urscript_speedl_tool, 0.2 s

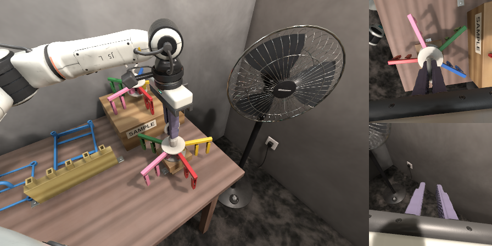R 653 331 104, 30 64 70, 92 0 -39, 28. L -36 369 344, 0 100 0, -55 0 83, 7. Base. Head 18 44. Camera 547, 0 69 72, 100 0 0

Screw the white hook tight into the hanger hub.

speedl(in_tool([0.000, 0.000, 0.000, 0.00, 0.00, 0.00]), a=5) # right
rq_move(200) # right
speedl(in_tool([0.000, 0.000, 0.000, 0.00, 0.00, 0.00]), a=5) # left
rq_move(175) # left
set_base([0.000, 0.000, 0.00])
set_head([0.00, 0.00])
